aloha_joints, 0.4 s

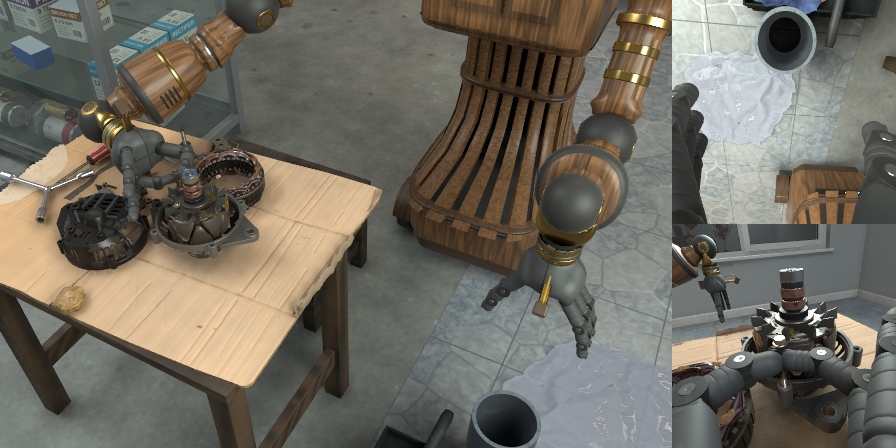R joints 54 28 13 103 -102 -19, 684 -339 592, 28 96 0, 96 -28 0, 0, tips 0 -10 129, 23 84 143, 0 5 131, -23 87 141. L joints 26 0 88 0 -114 90, 579 237 456, 0 0 -100, 0 -100 0, 126, tips 0 76 145, 23 -74 147, 0 -74 147, -23 -74 147. Torso joints 376. Camera 1271 288 1242, -64 -37 -68, -48 88 -2
[0.450, 0.001, 1.540, 0.001, -1.990, 1.571, 1.00, 0.000, 0.076, 0.145, 0.023, -0.074, 0.147, 0.000, -0.074, 0.147, -0.023, -0.074, 0.147, 0.949, 0.486, 0.230, 1.792, -1.772, -0.328, 0.00, 0.000, -0.010, 0.129, 0.023, 0.084, 0.143, 0.000, 0.005, 0.131, -0.023, 0.087, 0.141, 0.376]

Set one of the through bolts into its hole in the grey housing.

[0.450, 0.001, 1.541, 0.001, -1.990, 1.571, 1.00, 0.000, 0.076, 0.145, 0.023, -0.074, 0.147, 0.000, -0.074, 0.147, -0.023, -0.074, 0.147, 0.957, 0.486, 0.214, 1.785, -1.775, -0.336, 0.02, 0.000, -0.013, 0.129, 0.023, 0.082, 0.144, 0.000, 0.008, 0.132, -0.023, 0.087, 0.141, 0.376]
